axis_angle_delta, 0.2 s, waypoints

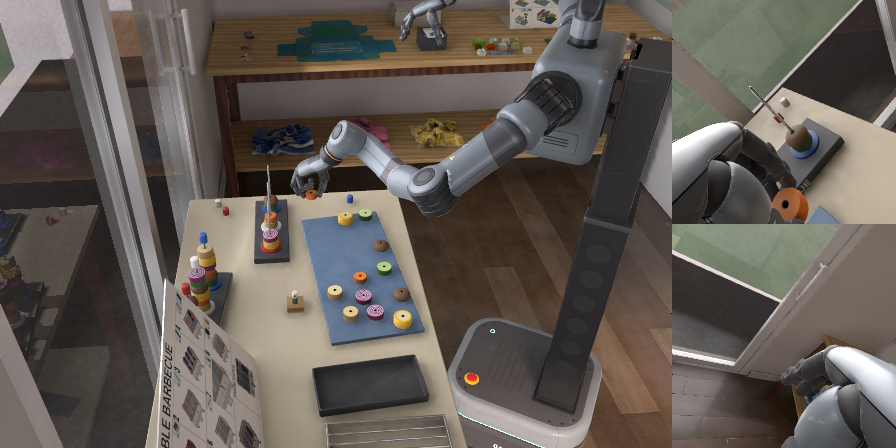R 541 -270 394, 0 0 -100, 100 0 0, 96, tips 17 -13 122, 29 106 123, 6 107 125, -18 107 121. L 646 251 113, 0 0 -100, -95 -30 0, 26, tips 17 -25 124, 25 -68 125, 6 -67 124, -13 -41 59. Base. Camera -119 1554 1121, 38 -71 -60, -89 -46 -1

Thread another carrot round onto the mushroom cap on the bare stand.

right position: 0.1 0.0 -0.1
left position: 3.6 0.3 3.5; rotation: -0.07 0.15 0.99 3.0; gripper: 1.1; thumb: 0.0 -1.1 -0.3; index: -0.1 0.7 -0.2; middle: 0.0 0.4 -0.1; ring: 0.0 -0.1 -0.2
